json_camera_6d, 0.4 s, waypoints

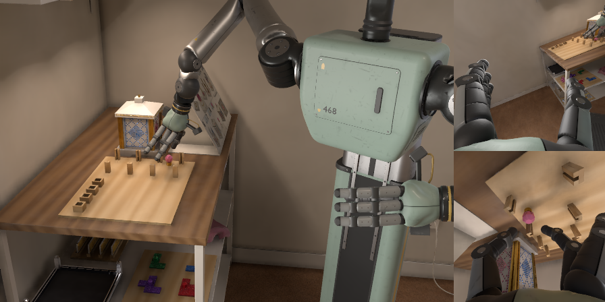R -195 -12 1613, -31 82 49, -48 32 -82, 40, tips 0 -30 145, 23 102 129, 0 28 147, -23 100 131. L 216 90 846, -94 2 34, 34 -2 94, 126, tips 0 76 145, 23 -74 147, 0 -74 147, -23 -74 147. Base. Camera 1536, 2 -92 -40
{"right": {"position": [-0.195, -0.012, 1.613], "rotation": [0.825, 0.485, -0.292, -0.476, 0.315, -0.821], "gripper": 0.040, "thumb": [0.000, -0.030, 0.145], "index": [0.023, 0.102, 0.129], "middle": [0.000, 0.028, 0.147], "ring": [-0.023, 0.100, 0.131]}, "left": {"position": [0.216, 0.090, 0.846], "rotation": [-0.024, -1.000, -0.017, 0.339, -0.024, 0.941], "gripper": 0.126, "thumb": [0.000, 0.076, 0.145], "index": [0.023, -0.074, 0.147], "middle": [0.000, -0.074, 0.147], "ring": [-0.023, -0.074, 0.147]}, "base": [0.000, 0.000, 0.000]}

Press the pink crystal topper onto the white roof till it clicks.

{"right": {"position": [-0.195, -0.010, 1.614], "rotation": [0.822, 0.486, -0.295, -0.479, 0.314, -0.819], "gripper": 0.041, "thumb": [0.000, -0.030, 0.144], "index": [0.023, 0.103, 0.129], "middle": [0.000, 0.028, 0.146], "ring": [-0.023, 0.103, 0.129]}, "left": {"position": [0.216, 0.090, 0.846], "rotation": [-0.022, -1.000, -0.017, 0.338, -0.024, 0.941], "gripper": 0.126, "thumb": [0.000, 0.076, 0.145], "index": [0.023, -0.074, 0.147], "middle": [0.000, -0.074, 0.147], "ring": [-0.023, -0.074, 0.147]}, "base": [0.000, 0.001, 0.000]}
